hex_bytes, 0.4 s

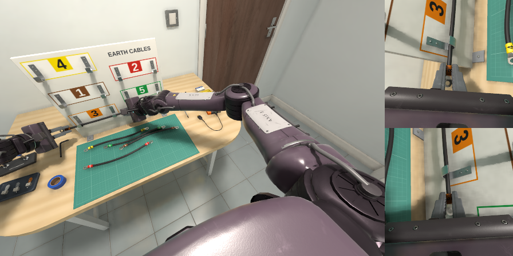R -339 467 529, -81 47 34, -26 -82 51, 11. L -565 467 412, 18 47 86, 27 82 -50, 11. Base. Camera 565, 0 74 67, 100 0 0

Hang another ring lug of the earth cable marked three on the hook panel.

800800800800800800CB5800800800800800800C44800800800
